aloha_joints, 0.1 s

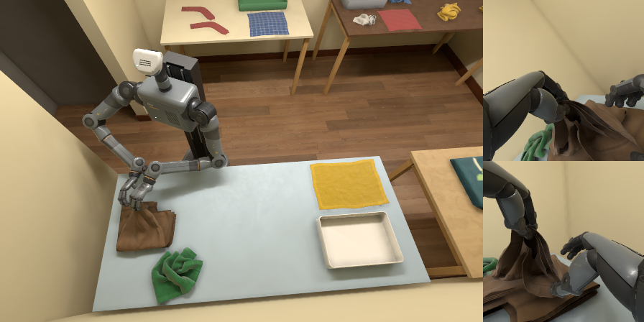R joints 48 51 -93 103 -49 -61 167, 572 -25 86, 63 57 -53, 77 -36 53, 66, tips 17 5 124, 27 88 125, 6 88 124, -16 89 121. L joints 16 23 -44 111 -36 -60 64, 599 50 164, 64 -1 -77, -77 2 -64, 0, tips 17 -42 121, 25 -58 125, 6 -58 125, -13 -52 121. Torso joints 649. Base. Camera 720 690 1329, -43 -18 -88, -37 93 0
[0.283, 0.407, -0.776, 1.944, -0.634, -1.044, 1.121, 0.00, 0.017, -0.042, 0.121, 0.025, -0.058, 0.125, 0.006, -0.058, 0.125, -0.013, -0.052, 0.121, 0.834, 0.897, -1.623, 1.790, -0.852, -1.068, 2.913, 0.69, 0.017, 0.005, 0.124, 0.027, 0.088, 0.125, 0.006, 0.088, 0.124, -0.016, 0.089, 0.121, 0.649, 0.000, 0.000, 0.000]

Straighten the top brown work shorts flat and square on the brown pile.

[0.283, 0.407, -0.776, 1.945, -0.635, -1.044, 1.121, 0.00, 0.021, -0.068, 0.108, 0.023, -0.039, 0.117, 0.006, -0.047, 0.120, -0.013, -0.052, 0.120, 0.796, 0.869, -1.561, 1.745, -0.866, -1.028, 2.901, 0.70, 0.017, 0.005, 0.124, 0.027, 0.088, 0.125, 0.006, 0.088, 0.125, -0.016, 0.088, 0.121, 0.648, 0.000, 0.000, 0.000]
